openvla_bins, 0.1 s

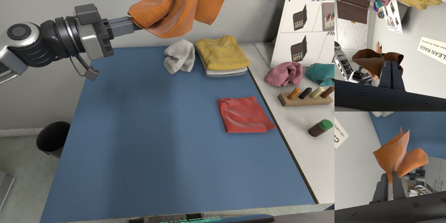R 93 -285 245, -61 10 78, 5 100 -8, 11. L -61 -192 353, 91 -34 24, -42 -75 51, 2. Base. Head -5 55. Camera 546, 0 -57 -82

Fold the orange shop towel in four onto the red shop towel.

131 131 133 124 124 128 12 125 127 126 124 129 139 0 128 128 128 128 128
